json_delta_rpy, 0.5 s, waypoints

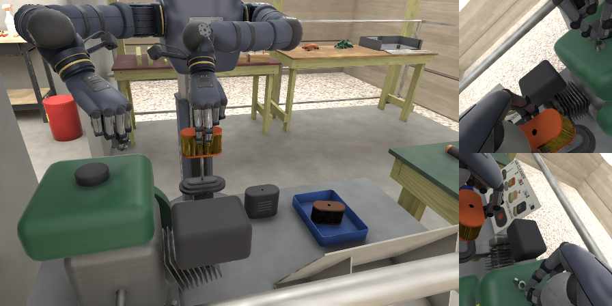R 644 -343 368, 0 0 -100, 79 61 0, 0, tips 16 38 124, 17 52 125, 7 45 64, -10 43 57, -21 42 52. L 597 -164 339, 0 1 -100, -99 13 0, 37, tips 15 -20 124, 24 -72 125, 6 -72 125, -11 -43 56, -22 -41 51. Base. Camera 1202 -332 633, -82 32 -48, 36 93 2

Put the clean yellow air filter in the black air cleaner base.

{"right": {"position": {"x": 0.3, "y": -0.1, "z": -0.1}, "thumb": {"thumb_x": 0.6, "thumb_y": 7.6, "thumb_z": -2.2}, "index": {"index_x": 0.9, "index_y": -7.2, "index_z": -2.7}, "middle": {"middle_x": 0.0, "middle_y": -0.1, "middle_z": 0.0}, "ring": {"ring_x": -0.1, "ring_y": 0.0, "ring_z": -0.2}, "little": {"little_x": 0.5, "little_y": 0.0, "little_z": 0.2}}, "left": {"position": {"x": 0.1, "y": -0.4, "z": -54.7}, "grip": 0.22, "thumb": {"thumb_x": 2.0, "thumb_y": -24.1, "thumb_z": -6.0}, "index": {"index_x": -1.3, "index_y": 13.0, "index_z": -3.0}, "middle": {"middle_x": -0.5, "middle_y": 12.0, "middle_z": -4.0}, "ring": {"ring_x": 0.7, "ring_y": 0.6, "ring_z": 0.3}, "little": {"little_x": 0.4, "little_y": 0.2, "little_z": -0.4}}, "base": {"forward": -0.2, "left": 0.0, "turn_left": 0.0}}
